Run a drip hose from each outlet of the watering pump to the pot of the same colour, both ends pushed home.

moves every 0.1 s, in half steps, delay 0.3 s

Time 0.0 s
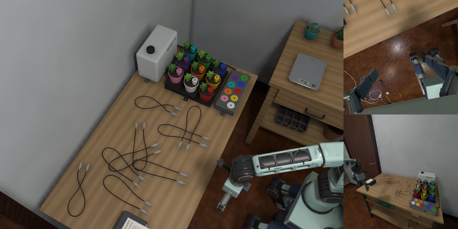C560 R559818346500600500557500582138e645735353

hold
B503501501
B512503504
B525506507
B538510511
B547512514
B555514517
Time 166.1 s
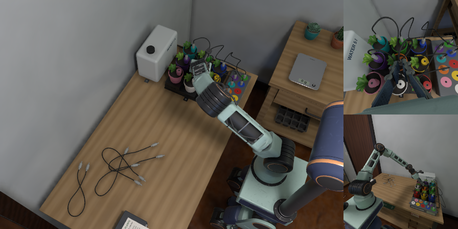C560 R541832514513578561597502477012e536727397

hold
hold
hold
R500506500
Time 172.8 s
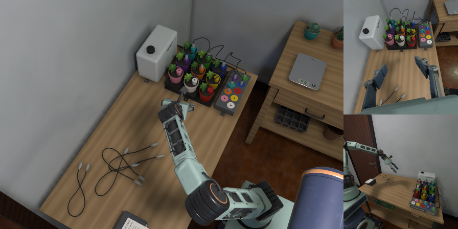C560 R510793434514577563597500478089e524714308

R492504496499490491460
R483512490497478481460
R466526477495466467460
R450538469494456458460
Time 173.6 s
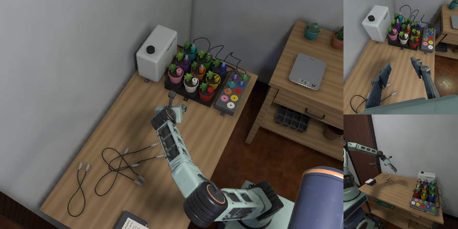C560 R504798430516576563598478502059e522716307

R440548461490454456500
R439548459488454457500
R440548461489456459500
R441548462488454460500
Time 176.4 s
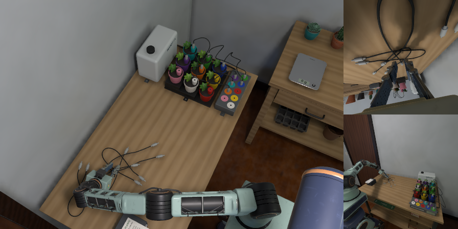C560 R434861389527569567407500537024e490771322

R522524540
R521526539
R516524530
R510522525
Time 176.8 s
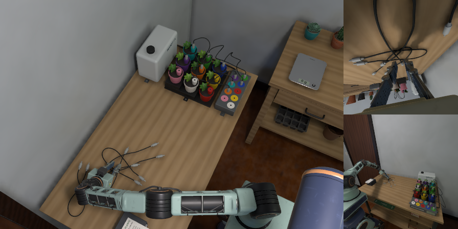C560 R436863392528570566408500538024e490771323

R507518517
R505512511
hold
hold
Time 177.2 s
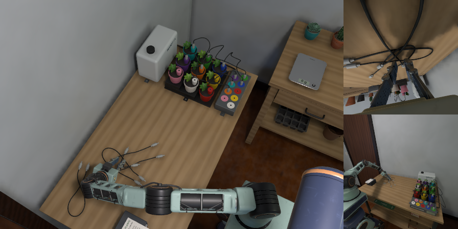C560 R439868399528570566408500539024e490773326

R498500501500500500476
hold
R500500500
hold
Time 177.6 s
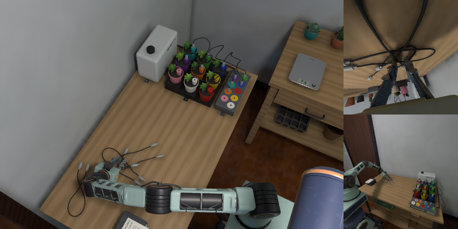C560 R440869400528570566408500539024e490773327

hold
hold
hold
hold
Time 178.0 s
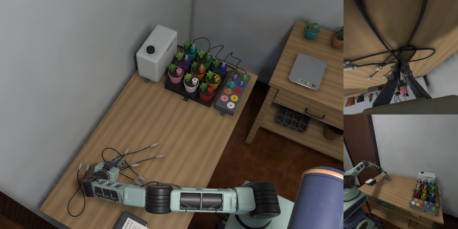C560 R440869401528570566408500539003e490774327

hold
R503492505
R506486513
R511486527
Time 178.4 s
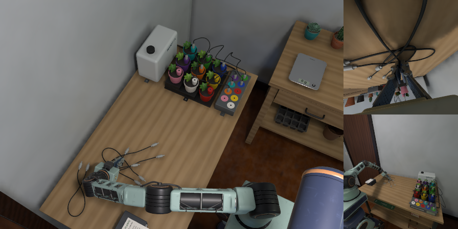C560 R440869401528570566408500539002e490773327

R516492538
R518500541
R514504539500500500521
R508504523
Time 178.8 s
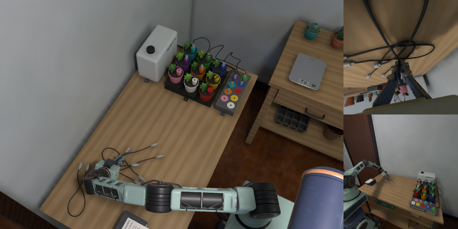C560 R441867403528570566408500539002e490771328

hold
hold
hold
hold
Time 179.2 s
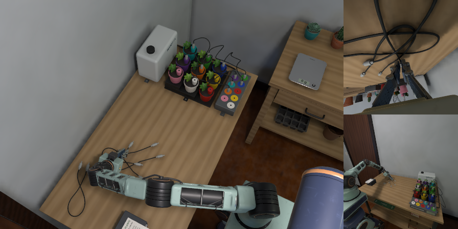C560 R444868411528570566408500539010e490770332

R500498500
R502486506
R504474514
R505474518
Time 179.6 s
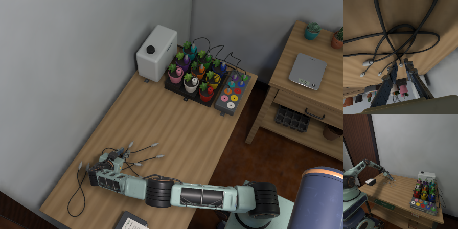C560 R444868411528570566408500539023e490770332

R505480518
hold
R502496503
hold
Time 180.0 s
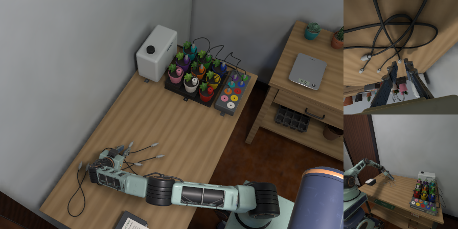C560 R445863413528570566408500539023e491767333

hold
R503508508500508500500
R507518514500516500500
R509526518498518501500
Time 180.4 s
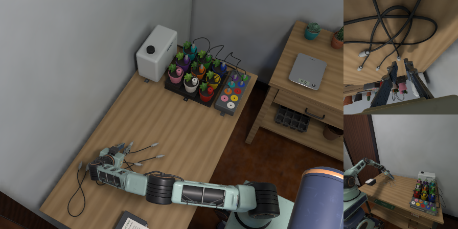C560 R446862415528570566408500539023e491765333

R508524516498516501500
R508522516500510500500
R508522516
R509516513
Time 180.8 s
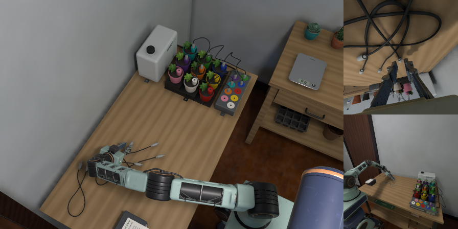C560 R447866418534570562412500548023e491771338

R507510510
R504506507
hold
R501500502500500500476
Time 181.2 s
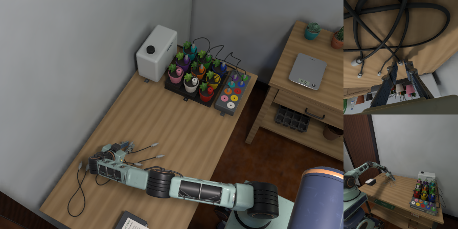C560 R449870421536570561414500551023e491777342

R500500500
hold
hold
hold
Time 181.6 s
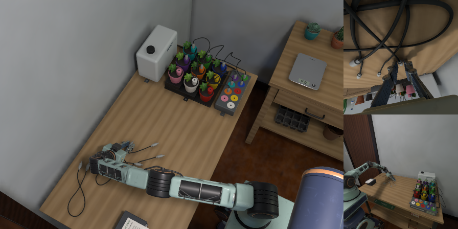C560 R449870421536570561414500551016e491777342

hold
hold
hold
R504472502498500508500
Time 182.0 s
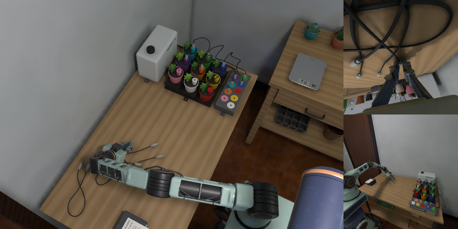C560 R449870421536570561414500551012e491777342

R509440503498500518500e508404473
R519418507496498529500
R531412510491496537500
R539408512486496543500e565338490
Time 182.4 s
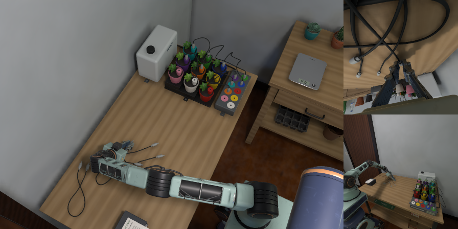C560 R450866422533572561414497551012e491773341

R549400515480496549500e591336514
R552398516474496551500
R554400519469496547500
R549406520465496541500e644394586
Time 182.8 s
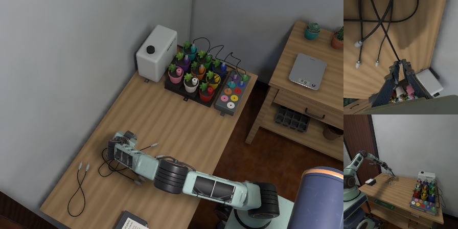C560 R456847424508582556417475549012e500741336

R545410520463496535500e635426576
R544412519461496531500e623450569
R542418520458496528500
R546412522452496525500
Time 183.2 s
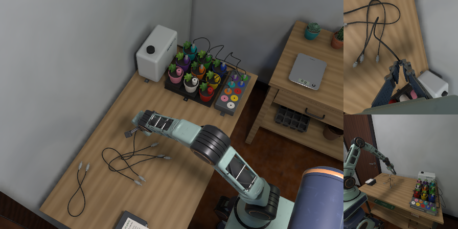C560 R468826427477590537427459555012e528712349

R553404525442496525500
R571408530437496521500
R591426535435496515500
R610466535442500507500
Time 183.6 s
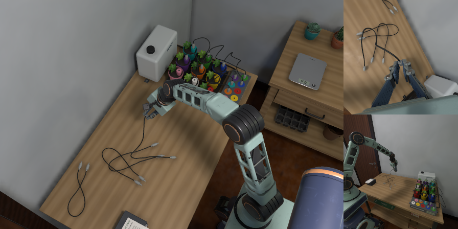C560 R478807431458590508434464566012e551704361

R622508534456504503500
R621544530474506501500
R619568526487508499500
R612580523494510499500
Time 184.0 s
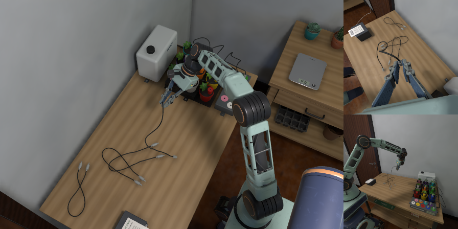C560 R498795438450582472437488577012e560710378

R611584522497510499500
R609580526499512498500
R609578530499514498500
R611574536499520498500e538534535
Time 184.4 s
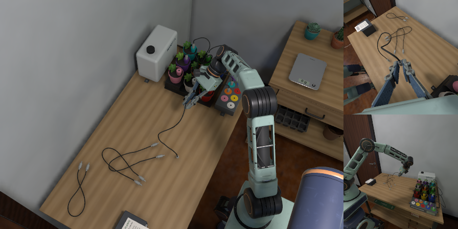C560 R523809444447578468442495582012e569715387

R607568544499524498500
R604562555501530497500
R601552565502536499500
R598542574502542499500
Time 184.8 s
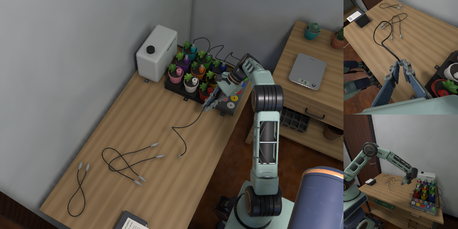C560 R547826450443578474453496588012e578722395

R592534580502546499500
R585530583500546500500
R580530584500548500500
R569536574500544500500
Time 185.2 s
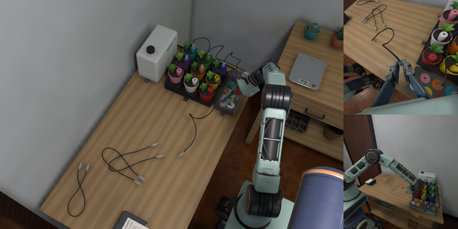C560 R569836465438578490479496598012e589731402

R555538560498536501500
R534540540498526504500e517542518
R516542520496514505500
R503530505497506502500
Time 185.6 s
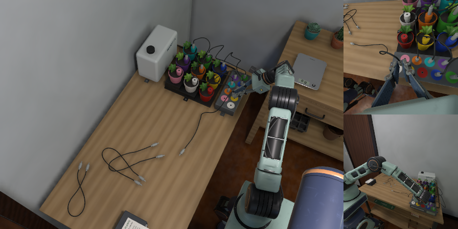C560 R586844481438578509512497599012e598741406

R500514500
hold
hold
hold
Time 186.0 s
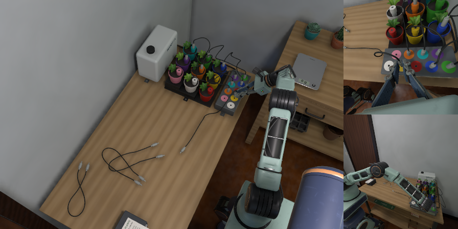C560 R589851485437577513521501598012e601750409

hold
R498498501
hold
hold
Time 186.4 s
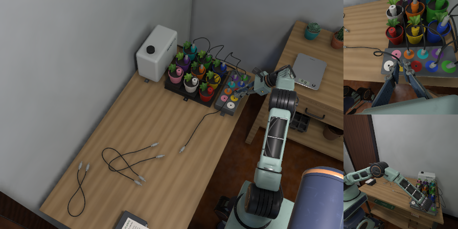C560 R589851485437577513521500598012e601750409

hold
hold
hold
hold
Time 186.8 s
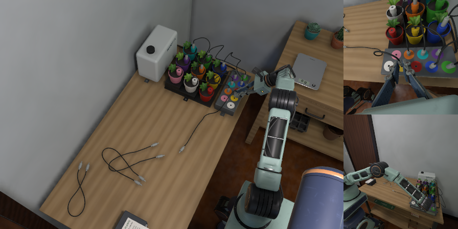C560 R589851485437577513521500598012e601750409

hold
hold
hold
hold
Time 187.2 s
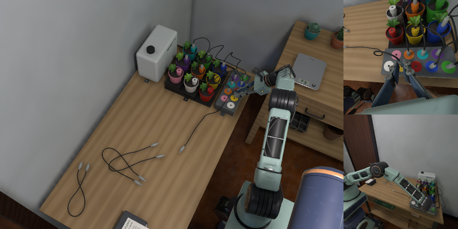C560 R589851485437577513521500598012e601750409

hold
hold
hold
R501504497
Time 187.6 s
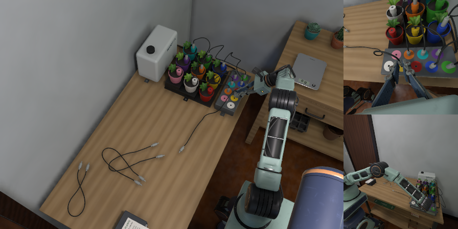C560 R589851485437577513521500598012e601750409

R502508496
R503510498
R502510499
R500512500
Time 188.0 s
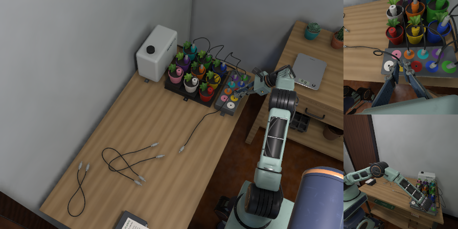C560 R589851485437577513521500598012e601750409

R500514500
R500520500499500498500
R501528497498500497500
R502540496497500495500
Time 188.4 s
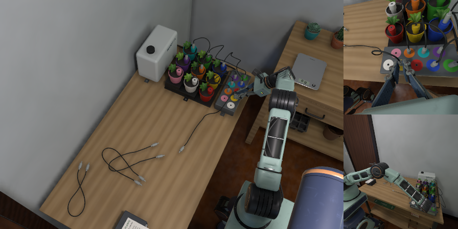C560 R589854485437577513521500598012e602751410

R501548494496500493500
R503552493
R503546493
hold
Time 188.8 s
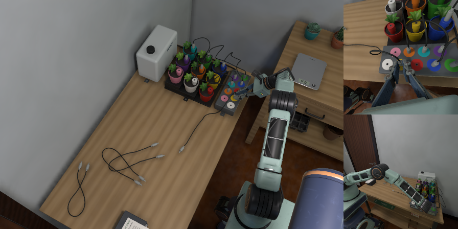C560 R589856485437577513521500598012e602753410

R503540493
R501518497497500495500
R500496500500500500500
R500490500
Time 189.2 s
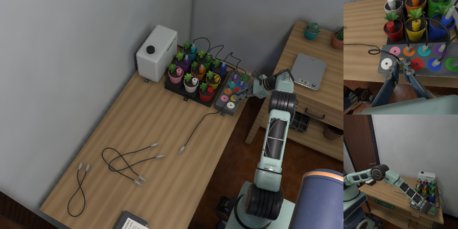C560 R589857485437577514521500598012e602754411

hold
hold
R500494500501500502512
R498498501
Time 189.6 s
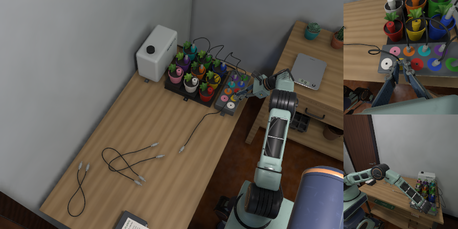C560 R589857485437577513521500598012e602753410

R498500501
R503502498498500501500
R516480494496502501500
R529452493490506499500
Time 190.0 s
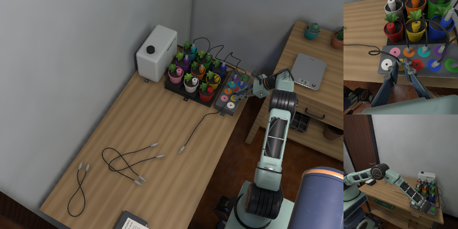C560 R589856485437577514521499598024e602753410

R529418490480514499500
R522394490468520500500
R506386487458526499500
R486394483451530499500e468476495
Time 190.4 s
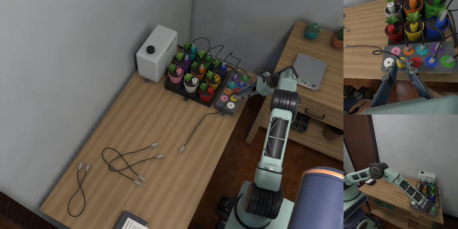C560 R593850484438577512524505597024e603751409

R461420471449532496500
R439444456445534494500
R427470445447536492500
R421486440448534491500
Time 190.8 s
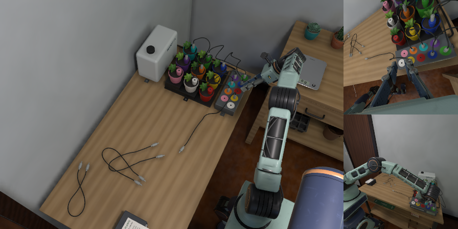C560 R593827481440580500544533584024e599742407

R416498436452534489500
R412508434452532486500
R415514434454532485500
R412520434453532484500
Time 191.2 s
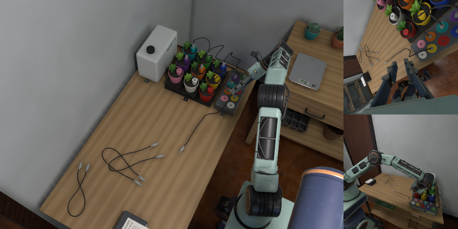C560 R577821469442580484565556552024e587735404

R416526436454530482500
R417534438454530482500e438510498
R422542441455532480500e439520502
R423552443454532478500e441528506
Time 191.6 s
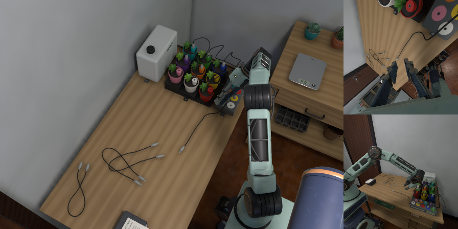C560 R558824454446579470579559513024e573730401

R429562449456530477500
R433576451456528474500
R437584456458528473500
R441588458459528472500
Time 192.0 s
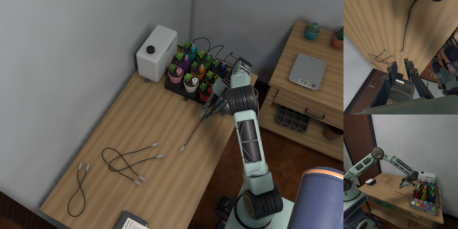C560 R541834442449574456586544475024e560733401

R452580465467524476500
R463566470475518481500
R474552476483512485500
R482540481489508491500
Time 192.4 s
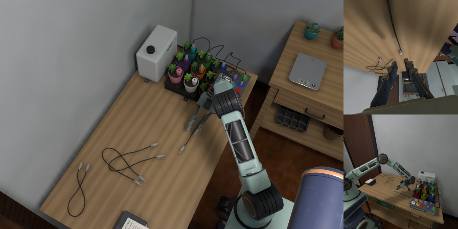C560 R527852433453568443584515448024e550747405

R492522491
hold
R500500500500500500500
hold
